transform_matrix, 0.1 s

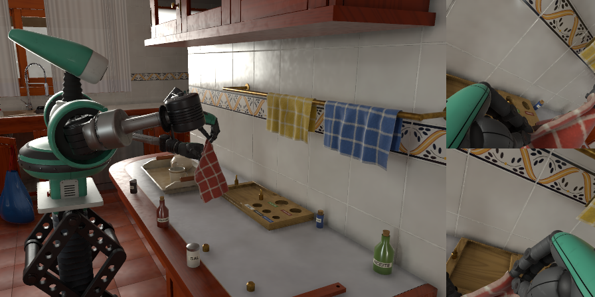R 496 -13 293, 22 22 -95, 96 -21 18, 0, tips 15 47 122, 23 56 126, 4 54 126, -12 48 122, -27 50 109. L 496 65 201, -6 -98 -20, -100 6 1, 0, tips 14 -44 124, 21 -51 126, 5 -49 125, -12 -47 122, -28 -49 109. Base. Camera -86 -1313 591, 43 87 -23, 90 -45 -1
right matrix: 0.160 0.962 0.223 0.496 0.954 -0.209 0.216 -0.013 0.255 0.178 -0.951 0.293; gripper: 0.000; thumb: 0.015 0.047 0.122; index: 0.023 0.056 0.126; middle: 0.004 0.054 0.126; ring: -0.012 0.048 0.122; little: -0.027 0.050 0.109
left matrix: -0.003 -0.998 -0.056 0.496 -0.202 0.056 -0.978 0.065 0.979 0.008 -0.202 0.201; gripper: 0.000; thumb: 0.014 -0.044 0.124; index: 0.021 -0.051 0.126; middle: 0.005 -0.049 0.125; ring: -0.012 -0.047 0.122; little: -0.028 -0.049 0.109
base: 0.000 0.000 0.000

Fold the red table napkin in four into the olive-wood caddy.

right matrix: 0.134 0.964 0.231 0.495 0.941 -0.197 0.276 -0.015 0.311 0.180 -0.933 0.294; thumb: 0.020 0.076 0.104; index: 0.019 0.033 0.115; middle: 0.005 0.043 0.120; ring: -0.012 0.049 0.122
left matrix: 0.009 -0.998 -0.059 0.495 -0.221 0.055 -0.974 0.066 0.975 0.021 -0.220 0.209; gripper: 0.001; thumb: 0.021 -0.081 0.102; index: 0.019 -0.027 0.114; middle: 0.005 -0.038 0.119; ring: -0.012 -0.048 0.122; little: -0.028 -0.050 0.109
